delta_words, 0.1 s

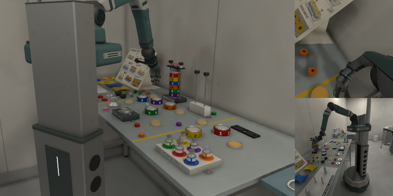R 50 343 1595, -2 100 7, 55 -4 84, 11, tips 15 33 124, 24 59 125, 6 59 125. Base. Camera 444, 0 27 96, 100 -1 0

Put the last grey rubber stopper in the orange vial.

R right 6 down 1 near 57 cw 3 close 11t501509497i499495498m500496498 B500500500
